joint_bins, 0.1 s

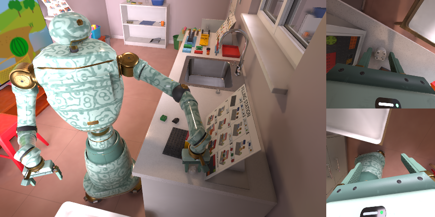R joints 10 21 -15 117 142 149 143, 362 -241 335, 0 0 -100, 0 -100 0, 110. L joints 71 50 -62 65 107 -110 32, 555 433 451, 0 0 -100, -26 -97 0, 48. Torso joints 347. Base. Camera 965 169 1196, -74 21 -64, 27 96 1

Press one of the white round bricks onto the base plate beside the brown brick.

128 128 128 128 128 128 128 255 128 128 128 128 128 128 128 111 128 128 128 128
